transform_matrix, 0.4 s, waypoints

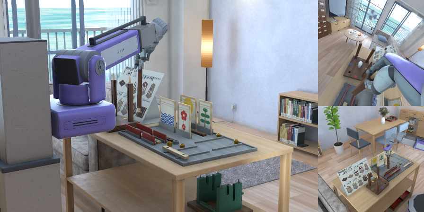R 531 401 1114, -21 5 -98, 16 99 1, 15, tips 14 31 122, 24 60 122, 6 63 123, -8 30 69, -17 31 61. Base. Camera -614 -1526 1399, 54 82 -21, 84 -55 -1
matrix: -0.964 0.157 -0.215 0.531 0.150 0.988 0.045 0.401 0.219 0.011 -0.976 1.114; gripper: 0.015; thumb: 0.014 0.031 0.122; index: 0.024 0.060 0.122; middle: 0.006 0.063 0.123; ring: -0.008 0.030 0.069; little: -0.017 0.031 0.061
base: 0.000 0.000 0.000

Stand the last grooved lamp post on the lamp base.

matrix: -0.955 -0.245 -0.169 0.448 -0.245 0.969 -0.018 0.527 0.168 0.025 -0.985 1.060; gripper: 0.000; thumb: 0.015 0.036 0.121; index: 0.024 0.059 0.123; middle: 0.006 0.058 0.122; ring: -0.008 0.030 0.067; little: -0.016 0.031 0.061
